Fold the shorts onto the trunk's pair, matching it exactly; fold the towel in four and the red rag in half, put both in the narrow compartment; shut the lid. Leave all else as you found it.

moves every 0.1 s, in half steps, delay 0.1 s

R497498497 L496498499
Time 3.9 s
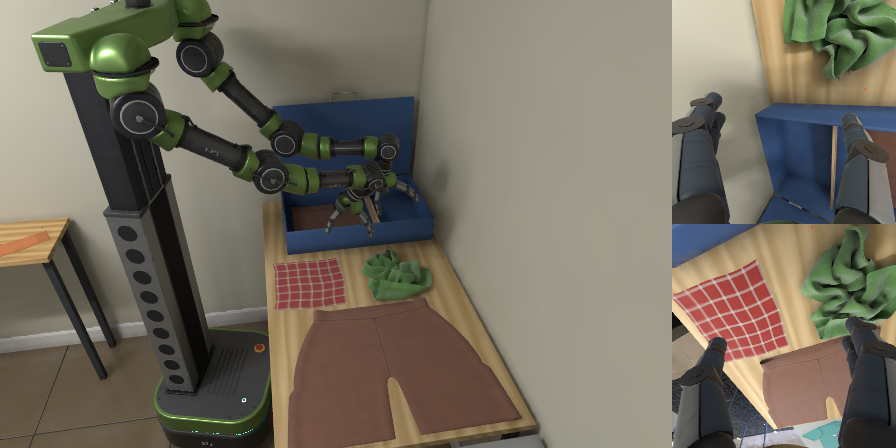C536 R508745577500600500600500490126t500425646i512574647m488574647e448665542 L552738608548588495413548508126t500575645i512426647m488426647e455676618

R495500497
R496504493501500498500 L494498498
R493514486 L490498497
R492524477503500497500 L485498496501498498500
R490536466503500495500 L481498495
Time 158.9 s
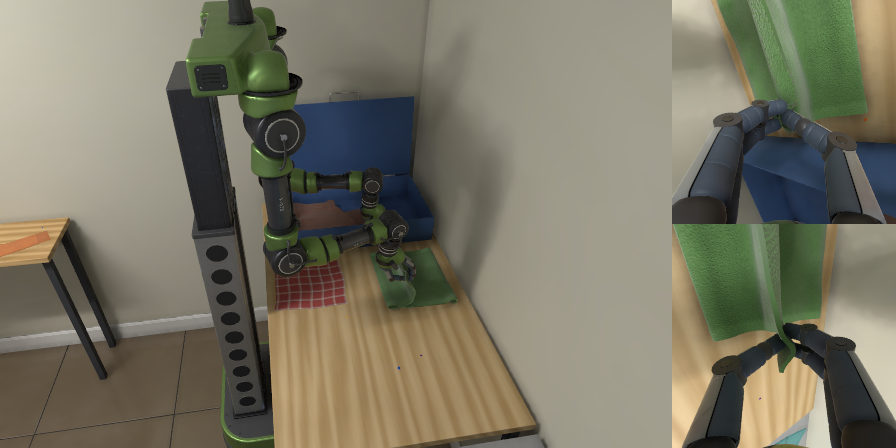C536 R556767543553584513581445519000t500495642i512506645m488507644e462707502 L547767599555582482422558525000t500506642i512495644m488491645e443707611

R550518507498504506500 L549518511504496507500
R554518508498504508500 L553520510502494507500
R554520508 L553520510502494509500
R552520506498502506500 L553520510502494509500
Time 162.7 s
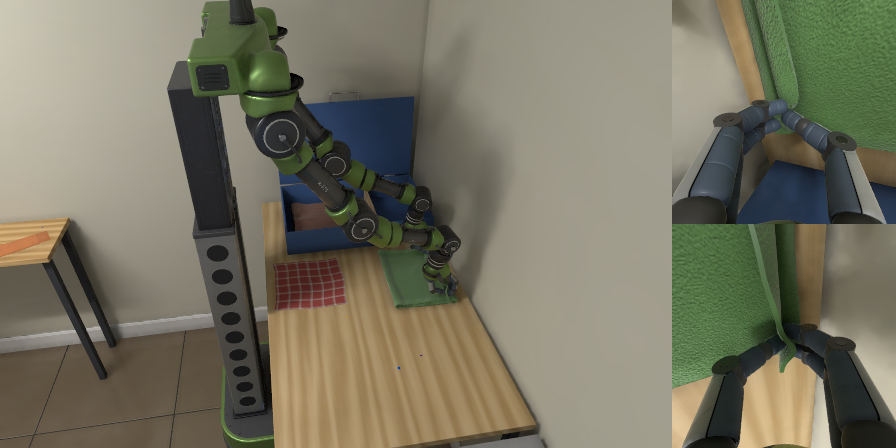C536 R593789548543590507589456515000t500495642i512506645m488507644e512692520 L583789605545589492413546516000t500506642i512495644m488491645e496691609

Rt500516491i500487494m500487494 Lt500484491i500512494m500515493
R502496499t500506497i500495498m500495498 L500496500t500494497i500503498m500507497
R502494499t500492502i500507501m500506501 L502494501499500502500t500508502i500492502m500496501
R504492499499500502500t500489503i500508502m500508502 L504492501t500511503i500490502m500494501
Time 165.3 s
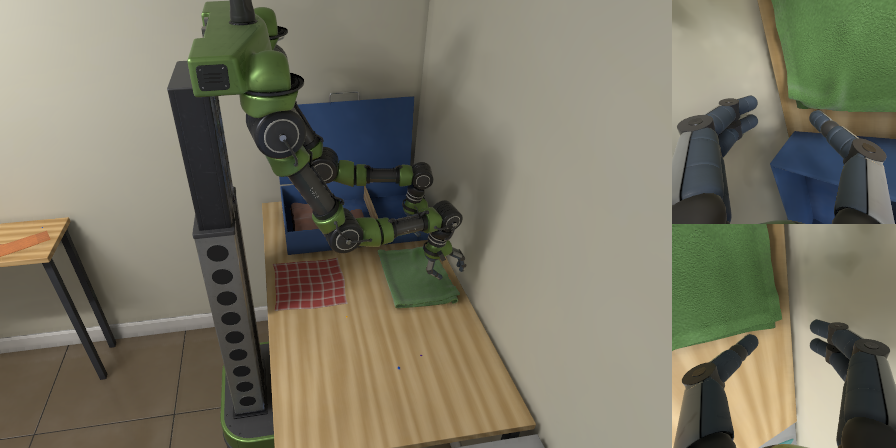C536 R592765548546589508587454515057t500462645i512536647m488537647e501698516 L582765605546588491413547516057t500538645i512463646m488463647e485698610

R499496504496492499500 L483494495498490499500
R500492506492488500500 L473494491496482499500
R499492510490482499500 L462492488496474501500
R501488513488478499500 L455488484494468500500
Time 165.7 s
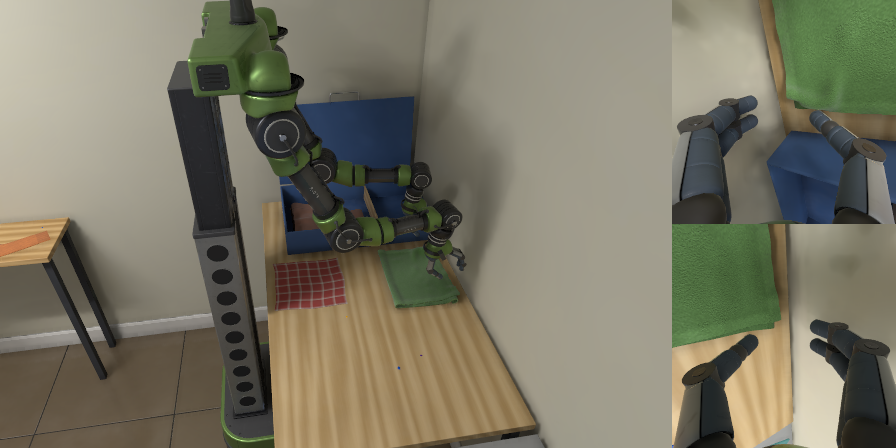C536 R592765549546589508587454518057t500462645i512536647m488537647e501698517 L580764605546588493412547512057t500538645i512463646m488463647e483699610

R502488515486472498500 L445488481493462502500
R502484517484470500500 L441486480491458502500
R503484519482466499500 L439486480491454504500
R503484519482466499500 L440486478489454503500
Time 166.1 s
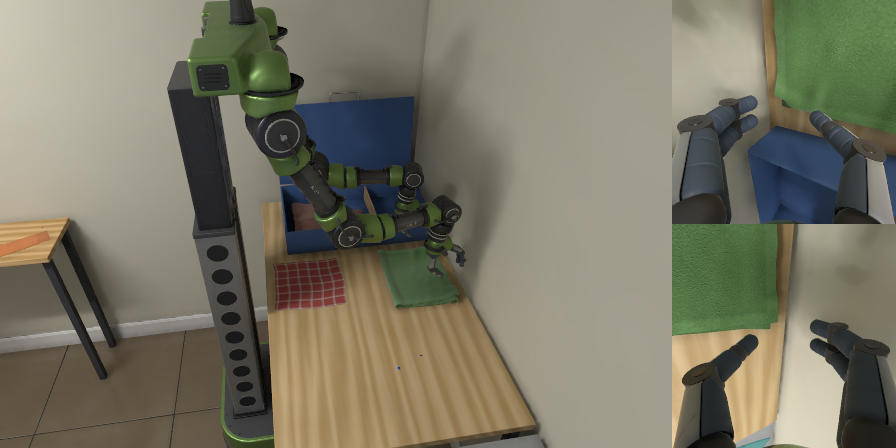C536 R593763551545589508583455533057t500462645i512536647m488537647e502697519 L573763602547588499412546493057t500538645i512463646m488463647e476702609

R501486519482466499500 L442486478489454503500
R501486519484466500500 L446486477489456503500
R501484519485468500500 L450486478489456503500
R501486521485468502500 L454486478487458503500
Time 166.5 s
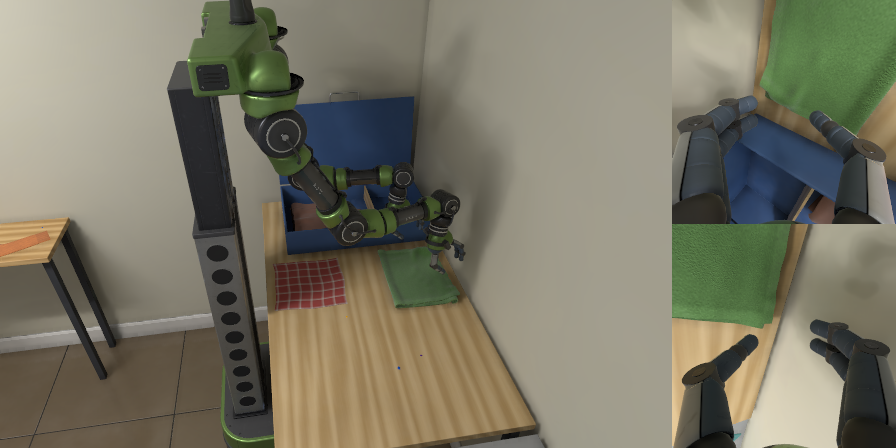C536 R593761554544590507575459552057t500462645i512536647m488537647e504696522 L564761599545589505416544468057t500538645i512463646m488463647e467704609

R500486523485468502500 L457486476485458502500
R500486523484468504500 L459486475482460504500
R502484525482468504500 L458486472482458506500
R499486527482466506500 L460486471480458505500
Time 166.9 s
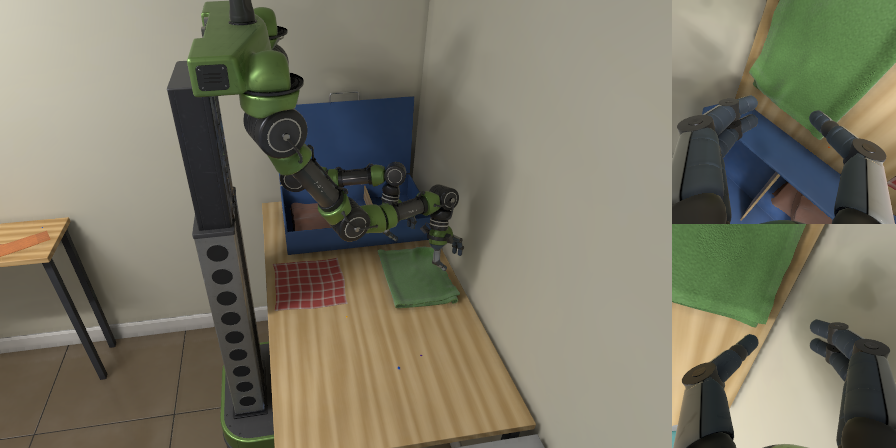C536 R594759557541591507565465568057t500462645i512536647m488537647e505694525 L557759596542591508425539447057t500538645i512463646m488463647e461706610

R499486529482466506500 L461486469478458505500
R498484531484466506500 L463486467478458505500
R499486529483466508500 L466486466478458506500
R499484529485466509500 L471486468480458507500
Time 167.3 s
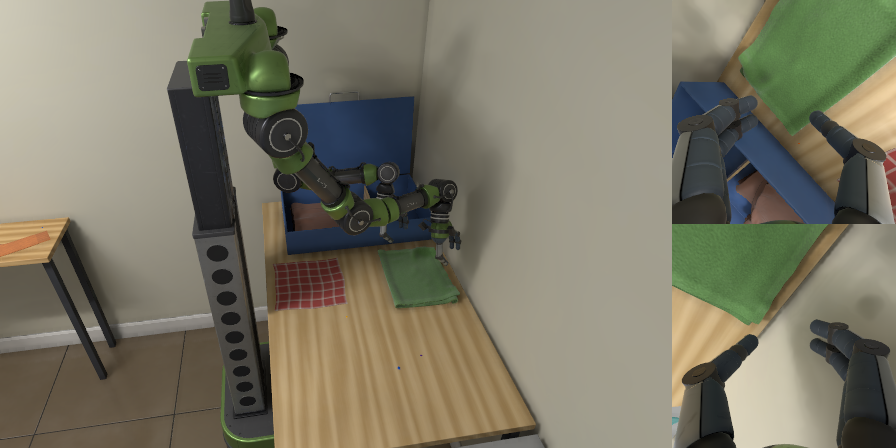C536 R594757562537593506552474582057t500462645i512536647m488537647e508691529 L551757591537593507439530427057t500538645i512463646m488463647e455707610

R499486529485466509500 L475486469481460508500
R499486529487468509500 L483488471483460508500
R497486528489468511500 L487486470485462510500
R495488528491466512500 L493488471487460511500
